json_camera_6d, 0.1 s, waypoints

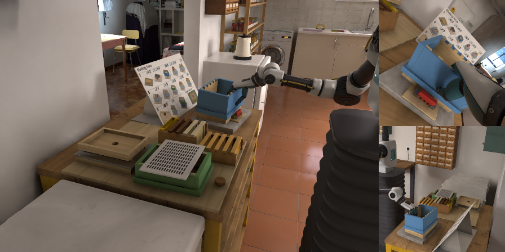R 215 -116 1383, -26 82 52, -91 -39 16, 8, tips 15 34 124, 21 58 125, 4 56 125, -12 54 122, -28 55 110. Base. Camera 572, 1 -91 -42
{"arm": {"position": [0.215, -0.116, 1.383], "rotation": [-0.333, 0.430, -0.839, -0.908, -0.387, 0.162], "gripper": 0.008, "thumb": [0.015, 0.034, 0.124], "index": [0.021, 0.058, 0.125], "middle": [0.004, 0.056, 0.125], "ring": [-0.012, 0.054, 0.122], "little": [-0.028, 0.055, 0.110]}, "base": [0.000, 0.000, 0.000]}

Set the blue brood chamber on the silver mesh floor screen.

{"arm": {"position": [0.214, -0.118, 1.386], "rotation": [-0.334, 0.422, -0.843, -0.903, -0.400, 0.157], "gripper": 0.000, "thumb": [0.016, 0.064, 0.110], "index": [0.020, 0.043, 0.119], "middle": [0.005, 0.048, 0.121], "ring": [-0.011, 0.049, 0.120], "little": [-0.028, 0.054, 0.109]}, "base": [0.000, -0.001, -0.001]}
